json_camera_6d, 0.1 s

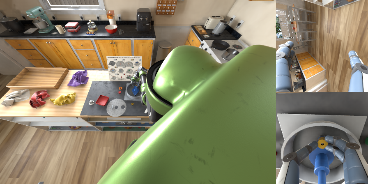R -26 -78 1081, 1 56 83, 100 -5 2, 16, tips 0 -18 144, 12 15 146, -12 15 146. L -545 516 442, -82 25 52, 56 51 65, 126, tips 0 75 145, 12 -74 147, -12 -74 147. Base. Head -54 56. Camera 922, 0 -56 -83
{"right": {"position": [-0.026, -0.078, 1.081], "rotation": [-0.057, -0.830, 0.555, 0.998, -0.055, 0.020], "gripper": 0.016, "thumb": [0.000, -0.018, 0.144], "index": [0.012, 0.015, 0.146], "middle": [-0.012, 0.015, 0.146]}, "left": {"position": [-0.545, 0.516, 0.442], "rotation": [0.109, -0.822, 0.559, 0.565, 0.514, 0.646], "gripper": 0.126, "thumb": [0.000, 0.075, 0.145], "index": [0.012, -0.074, 0.147], "middle": [-0.012, -0.074, 0.147]}, "base": [0.000, 0.000, 0.000], "head": [-0.938, 0.974]}

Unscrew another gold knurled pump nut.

{"right": {"position": [-0.026, -0.078, 1.080], "rotation": [-0.646, -0.632, 0.428, 0.763, -0.536, 0.360], "gripper": 0.001, "thumb": [0.000, -0.010, 0.141], "index": [0.012, 0.010, 0.144], "middle": [-0.012, 0.009, 0.144]}, "left": {"position": [-0.545, 0.516, 0.442], "rotation": [0.108, -0.822, 0.559, 0.565, 0.513, 0.646], "gripper": 0.126, "thumb": [0.000, 0.075, 0.145], "index": [0.012, -0.074, 0.147], "middle": [-0.012, -0.074, 0.147]}, "base": [0.000, 0.000, 0.000], "head": [-0.937, 0.974]}
